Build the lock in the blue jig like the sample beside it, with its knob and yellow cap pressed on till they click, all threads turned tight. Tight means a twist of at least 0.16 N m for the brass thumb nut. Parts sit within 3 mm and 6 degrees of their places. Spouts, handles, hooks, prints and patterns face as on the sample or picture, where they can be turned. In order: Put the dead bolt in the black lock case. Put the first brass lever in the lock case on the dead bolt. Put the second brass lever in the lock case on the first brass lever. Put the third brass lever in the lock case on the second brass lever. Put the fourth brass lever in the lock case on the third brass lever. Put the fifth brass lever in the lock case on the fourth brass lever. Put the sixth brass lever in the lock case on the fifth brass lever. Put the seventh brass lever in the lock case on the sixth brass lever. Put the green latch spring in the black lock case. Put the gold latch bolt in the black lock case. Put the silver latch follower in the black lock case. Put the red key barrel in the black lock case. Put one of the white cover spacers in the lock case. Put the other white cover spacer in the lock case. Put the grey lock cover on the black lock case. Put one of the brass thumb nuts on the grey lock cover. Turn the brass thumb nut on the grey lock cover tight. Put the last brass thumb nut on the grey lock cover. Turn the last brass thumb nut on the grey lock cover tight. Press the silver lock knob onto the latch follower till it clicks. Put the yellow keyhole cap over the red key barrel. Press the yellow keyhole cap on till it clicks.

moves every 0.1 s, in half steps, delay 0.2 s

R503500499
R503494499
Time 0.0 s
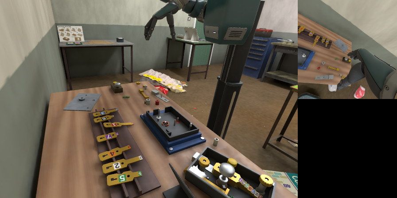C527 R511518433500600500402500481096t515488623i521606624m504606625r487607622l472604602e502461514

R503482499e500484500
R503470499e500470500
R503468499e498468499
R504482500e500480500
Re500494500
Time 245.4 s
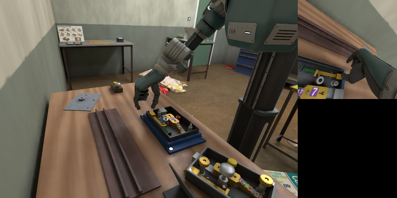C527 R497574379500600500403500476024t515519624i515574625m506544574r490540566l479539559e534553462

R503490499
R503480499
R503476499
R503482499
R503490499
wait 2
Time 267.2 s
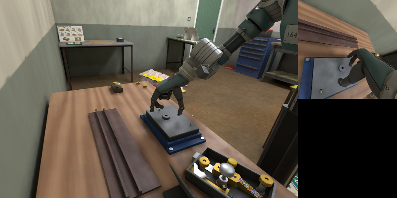C527 R516572371503600501401503515066t518501624i519598625m504565616r490540566l478539560e570551440

Ri501501500m500505499
hold
hold
R503480499t500510502i500494501m500495500
R502462501500498500500t500516501i500488501m500489500
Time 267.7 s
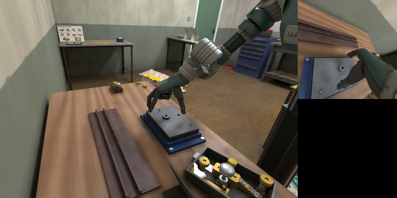C527 R516572371503600501401503515096t515488623i524605624m506606625r490540566l478539560e570551440

R499458515499490502500t500516501i500486501m500488500
R493472536499480502500t500511500i500489500m500488500
R487486568500468500500t499511500i500489500m500488500
R481496589500456500500t499514500i500489500m500488500
R479502605500448500500t500513500i500489500m500488500
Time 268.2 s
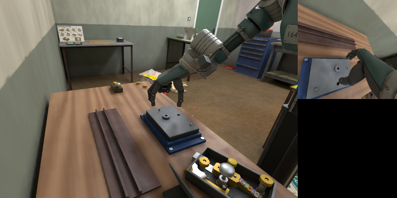C527 R516565374502600501400502508073t516504624i524591626m506594625r490540566l478539560e569549444

R477502611499444502500t500510500i500489500m500488500e536442645
R475502615499442502500t500502500i500495500m500489500
R475504615499442502500t500502500i500494500m500495500
R475508615498442499500t500499500i500498500m500500499
R475510615498442499500t501506499i500495499m500498499r500500499l501500499
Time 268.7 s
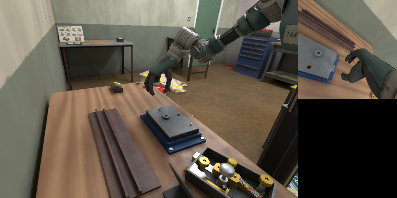C527 R510566400501600502406502465041t515520624i524575626m506575625r490540566l478539560e576537476

R475512615498442499500t500501500i500499500m500498500r500499500l501500500
R475516615497442501500t500505499i500497499m500498500r500500499
R473518614497442501500t501512498i499494499m500495499r500500497l500501498
R473520614499440502500t500499500i500501500m500500501r500501500l500501500
R476522613499440502500t500497501i500502501m500501501r500500501l500500501
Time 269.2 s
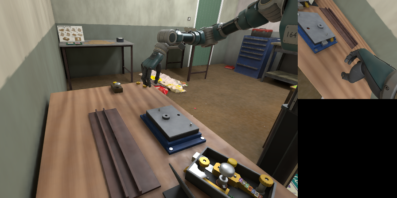C527 R503569430501600502435502424035t515522624i524571625m506572625r490540566l479539559e584520495

R478524607498440499500l500500501
R480522597498446499500m500501500
R482520581499454502500
R490530554501470503500
R497538531502482501500
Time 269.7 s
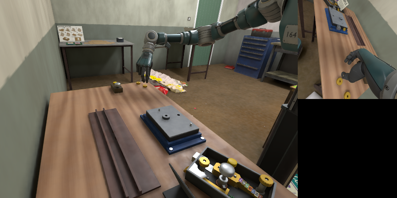C527 R496574458500600499479499402034t515522625i524572626m506572625r490540566l479539559e578519492

R502534511
R501522503
hold
R503502497
hold
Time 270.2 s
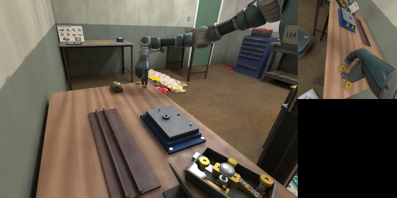C527 R494582466500600499494499400035t515522625i524572626m506572625r490540566l479540559e572521486

hold
R503498499
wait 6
R503496497
hold
hold
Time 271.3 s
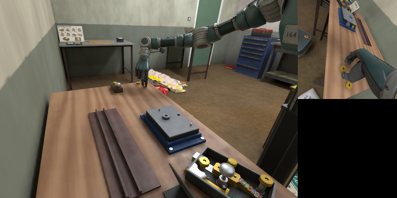C527 R494583466499600500494500400035t515522625i524572626m506572625r490540566l479540559e572522486

hold
R503512497
R503524497
R503526497
R503518499
R505508498
